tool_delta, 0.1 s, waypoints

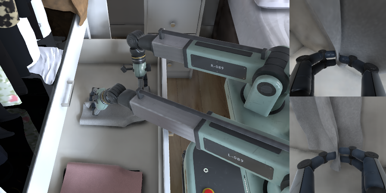R -14 990 811, 11 92 -38, 7 38 92, 3, tips 0 -10 129, 12 9 130, -12 10 131. L -239 1013 772, -54 74 40, -4 45 -89, 4, tips 0 11 129, 12 -11 130, -12 -10 131. Camera 1383, -1 78 62, 100 1 0

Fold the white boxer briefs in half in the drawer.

R500500500500500500497t500504497i500496498m500496498 L500501500500500501521t500513502i500488501m500487500
